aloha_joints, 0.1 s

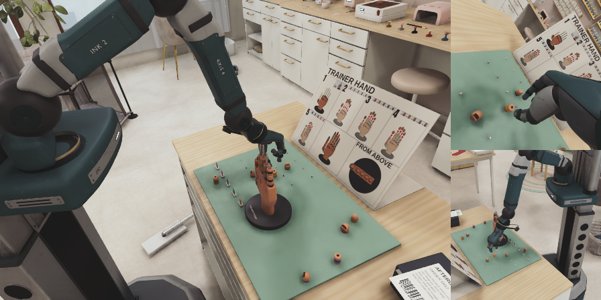R joints -27 58 107 -22 -13, 550 254 71, 8 -11 -99, 80 60 0, 15, tips 15 26 124, 15 68 125, 6 43 74. Torso joints 718. Base. Camera 465 -512 685, -7 81 -58, 99 0 -12
[-0.465, 1.008, 1.865, -0.391, -0.228, 0.15, 0.015, 0.026, 0.124, 0.015, 0.068, 0.125, 0.006, 0.043, 0.074, 0.718, 0.000, 0.000, 0.000]

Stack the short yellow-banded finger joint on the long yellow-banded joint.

[-0.466, 1.076, 1.829, -0.422, -0.226, 0.15, 0.015, 0.026, 0.124, 0.015, 0.068, 0.125, 0.006, 0.043, 0.074, 0.718, 0.000, 0.000, 0.000]
